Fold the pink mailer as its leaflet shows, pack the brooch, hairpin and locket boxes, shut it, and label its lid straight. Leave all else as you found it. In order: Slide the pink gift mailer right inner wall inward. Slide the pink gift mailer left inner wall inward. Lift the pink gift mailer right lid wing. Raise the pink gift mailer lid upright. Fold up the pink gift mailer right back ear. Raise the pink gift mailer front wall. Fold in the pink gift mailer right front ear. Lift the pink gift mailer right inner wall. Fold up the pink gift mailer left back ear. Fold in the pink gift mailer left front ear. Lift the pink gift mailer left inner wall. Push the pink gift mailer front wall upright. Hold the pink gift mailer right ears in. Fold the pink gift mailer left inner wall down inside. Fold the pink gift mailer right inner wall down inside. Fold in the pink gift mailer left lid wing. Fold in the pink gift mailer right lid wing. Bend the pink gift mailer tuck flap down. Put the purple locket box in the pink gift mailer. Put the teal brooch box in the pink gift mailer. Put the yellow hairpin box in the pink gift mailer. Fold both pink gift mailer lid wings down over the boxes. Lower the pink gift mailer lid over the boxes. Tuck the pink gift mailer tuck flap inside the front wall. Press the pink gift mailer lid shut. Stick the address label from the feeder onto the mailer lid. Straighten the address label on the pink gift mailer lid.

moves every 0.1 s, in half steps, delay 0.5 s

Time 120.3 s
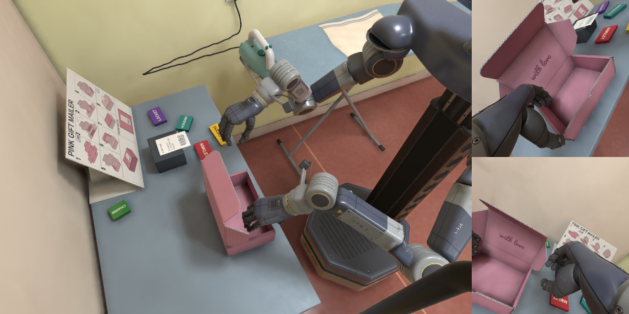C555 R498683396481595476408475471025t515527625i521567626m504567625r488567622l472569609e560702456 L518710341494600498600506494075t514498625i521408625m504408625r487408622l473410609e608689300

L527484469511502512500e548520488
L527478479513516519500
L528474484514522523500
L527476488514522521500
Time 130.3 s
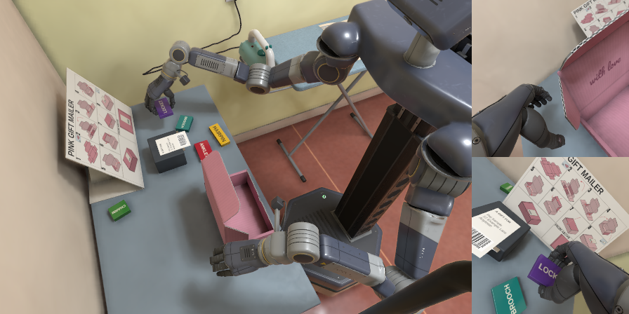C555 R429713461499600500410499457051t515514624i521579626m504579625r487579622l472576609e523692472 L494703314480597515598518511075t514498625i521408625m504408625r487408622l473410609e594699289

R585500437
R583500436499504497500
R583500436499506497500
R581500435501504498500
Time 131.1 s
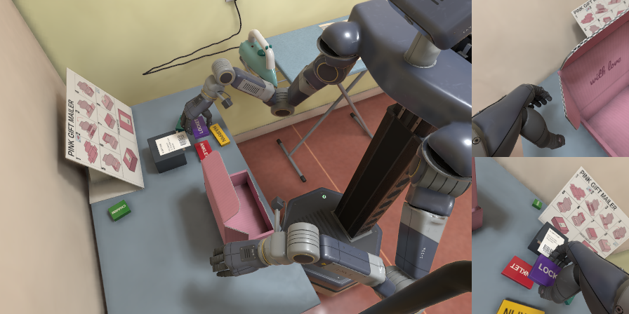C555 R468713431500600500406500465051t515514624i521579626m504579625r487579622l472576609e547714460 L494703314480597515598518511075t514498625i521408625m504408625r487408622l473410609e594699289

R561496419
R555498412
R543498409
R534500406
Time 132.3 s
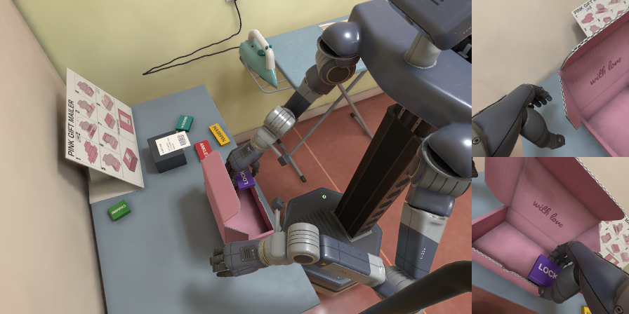C555 R503712378500600501405500468051t515514624i521579626m504579625r487579622l472576609e540714442 L494703313480597515598518512075t514498625i521408625m504408625r487408622l473410609e594699289

R501560504
R501528504t500507499i500496499m500498500r500499500e511506512
R501510503t500501500i500499500m500499500r500499500
Rt500499500i500501500m500501500r500501500l500501500
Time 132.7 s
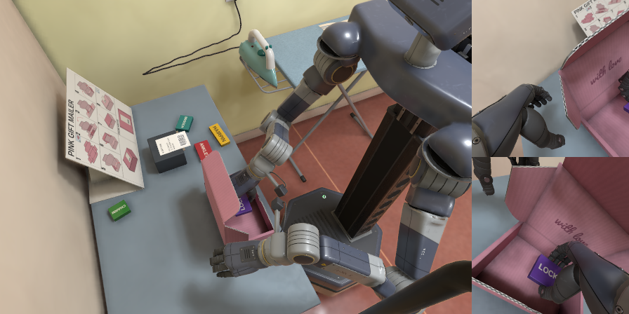C555 R499721359500600501405500468051t515514624i521579626m504579625r487579622l472576609e534711434 L494703313480597515598518512075t514498625i521408625m504408625r487408622l473410609e594699289

Rt500498500i500503500m500503500r500503500l500503500
Rt500497500i500504500m500504500r500504500l500505500
Rt500495500i500505500m500505500r500506500l500506500
Rt500497500m500503500l501507500
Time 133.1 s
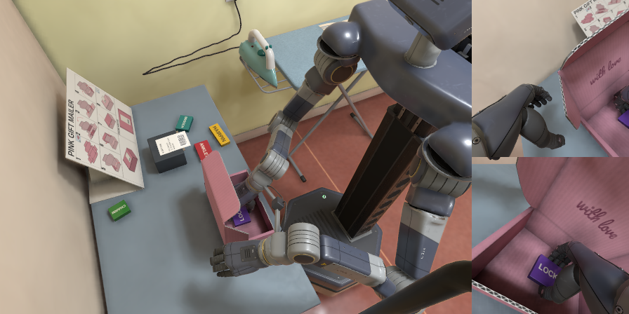C555 R499734358500600500405500467051t515514624i521579626m504579625r487579622l472576609e541715437 L495703313480597515598518512075t514498625i521408625m504408625r487408622l473410609e594699289

hold
hold
Rl500501500
Rl500502500
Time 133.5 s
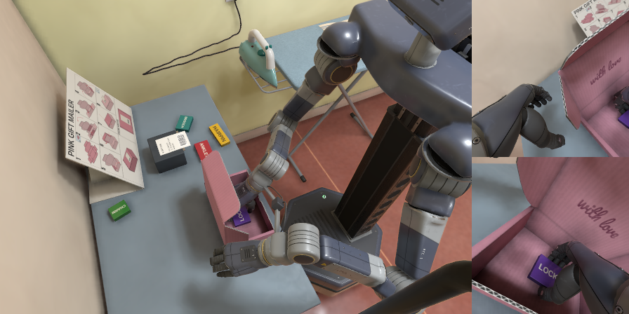C555 R499734358500600500405500468056t515511624i521582625m504582625r487581622l472579609e541715437 L494703313480597515598518512075t514498625i521408625m504408625r487408622l473410609e594699289

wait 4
R499498504 L501498503
L501498504
hold
R501500503
hold
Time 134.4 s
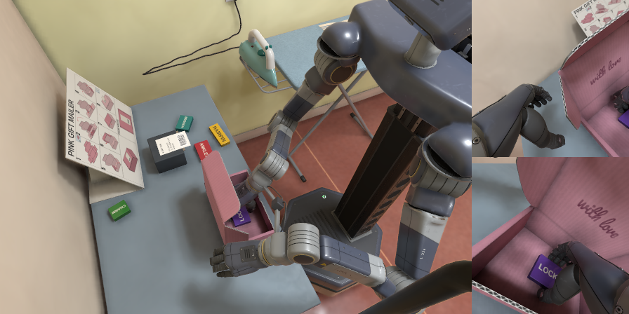C555 R499734358500600500405500468062t515508624i521585625m504585625r487586622l473588609e541715437 L494703313480597515598518512075t514498625i521408625m504408625r487408622l473410609e594699289

R502496501t500498500i500502500m500503500r500503500l500503500
R502464501m500504500
R503422503t500498500i500502500m500503500
R508404513
R512406527
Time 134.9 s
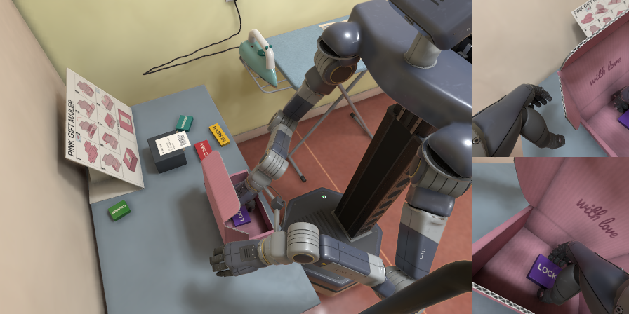C555 R498734359500600500405500468063t515508624i521585625m504585625r487586622l473588609e541715438 L494703314480597515598518512075t514498625i521408625m504408625r487408622l473410609e594699289

R520434557
R528468584e521514540
R521492599e543526556 L503498503
R507500603e558530556
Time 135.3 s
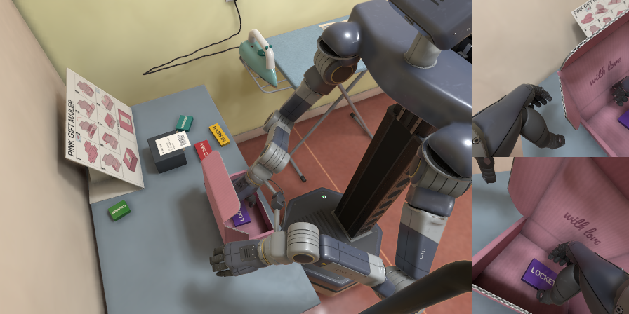C555 R499723359500600500405500468067t515506624i521587625m504588625r487589622l473591609e537713435 L494703314480597515598518512075t514498625i521408625m504408625r487408622l473410609e594699289

R493500603e565526548
R481500601e561520538
R467502597500502500500
R459502592500506500500
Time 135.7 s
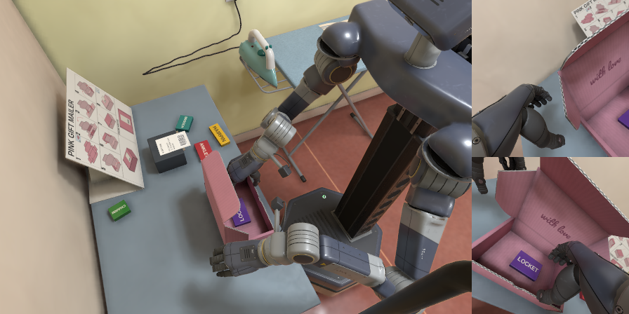C555 R503711373500600500405499467067t515506624i521588625m504588625r487589622l473591609e535712438 L494703314480597515598518512075t514498625i521408625m504408625r487408622l473410609e594699289

R450504587502512501500
R442506584501518503500
R437506581501520504500
R434506578501522504500
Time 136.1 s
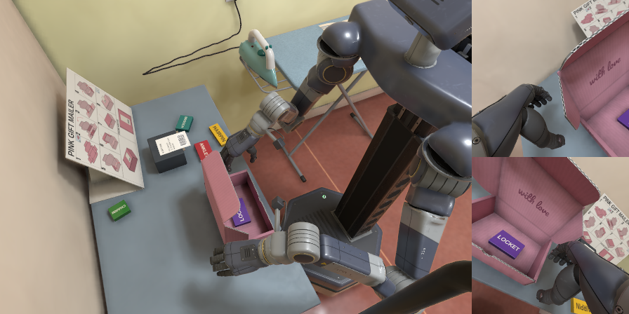C555 R500711396500600499405500468067t515506624i521588625m504588625r487589622l473591609e549718449 L495703314480597515598518512075t514498625i521408625m504408625r487408622l473410609e594699289

R434506576501522503500e482488524
R434504576501520503500e479486527
R434504576501520504500e480488523
R434506576499522504500e479488521
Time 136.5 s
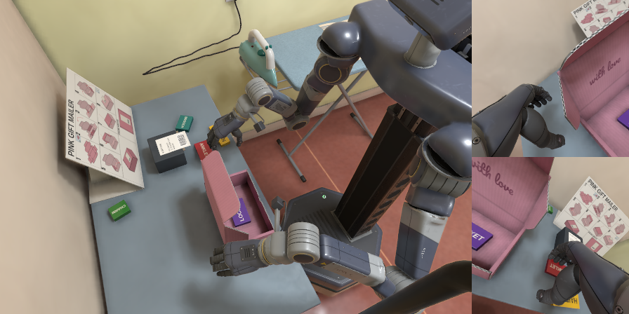C555 R488713415499600500403499478067t515506624i521588625m504588625r487589622l473591609e555719452 L494703314480597515598518512075t514498625i521408625m504408625r487408622l473410609e594699289

R434506576499522504500e476486522
R434504576501520504500
R434504576501520504500
R434508576501520504500
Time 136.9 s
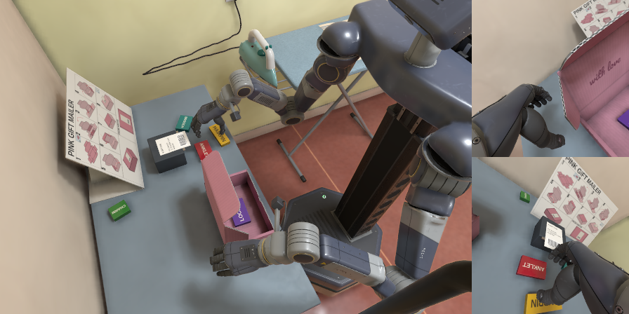C555 R472714432497600500400497493067t515506624i521588625m504588625r487589622l473591609e551717457 L494703314480597515598518512075t514498625i521408625m504408625r487408622l473410609e594699289

R442532559501516498500
R451558537499510489500
R471546518499504491500
R492518504
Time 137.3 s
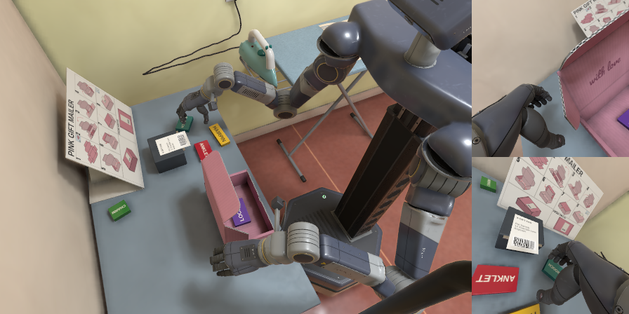C555 R457715449495600500401495510067t515506624i521588625m504588625r487589622l473591609e546713462 L494703314480597515598518512075t514498625i521408625m504408625r487408622l473410609e594699289

hold
hold
hold
hold
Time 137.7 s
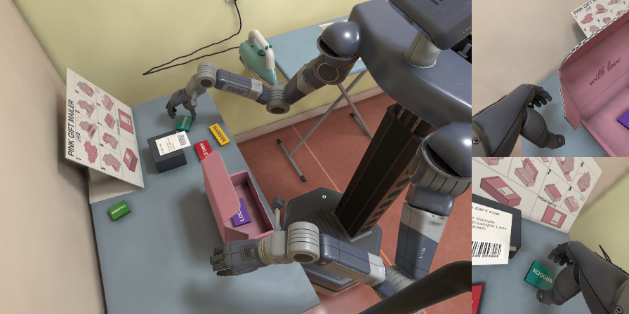C555 R444724460500600500402500520067t515506624i521588625m504588625r487589622l473591609e539709464 L494703314480597515598518512075t514498625i521408625m504408625r487408622l473410609e594699289

hold
R501498496 L501500498
hold
L503498499
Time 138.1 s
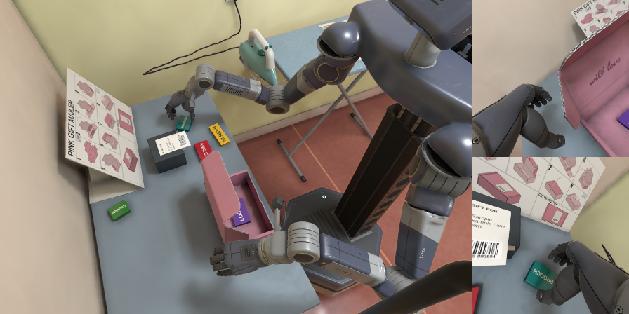C555 R444725461500600500402500520067t515506624i521588625m504588625r487589622l473591609e539709464 L494703314480597515598518512075t514498625i521408625m504408625r487408622l473410609e594699289

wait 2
R502530501
R500558500e518512495
R500550500
R501524503
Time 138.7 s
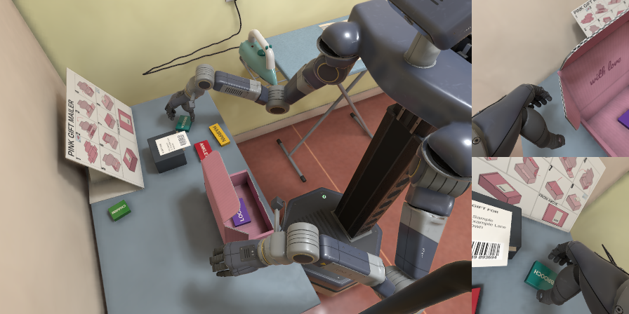C555 R444725460500600500402500520067t515506624i521588625m504588625r487589622l473591609e539709464 L494703314480597515598518511075t514498625i521408625m504408625r487408622l473410609e594699289

hold
R503500499
Rt500504500i500496500m500496500r500496500l500495500
Rt500512500i500488500m500488500r500488500l500488500
